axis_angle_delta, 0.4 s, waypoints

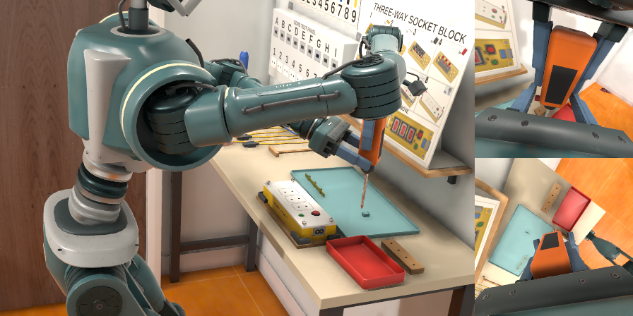R 494 -105 250, 0 0 -100, -70 -71 0, 42. L 497 -109 211, 67 -67 -32, -71 -71 -1, 64. Base. Camera -215 -1203 732, 33 86 -39, 94 -33 6

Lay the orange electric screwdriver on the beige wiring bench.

right position: 0.0 0.0 0.1; gripper: 2.9
left position: 0.1 0.0 0.5; rotation: -0.70 -0.71 0.00 3.6
base: 0.0 0.0 0.0
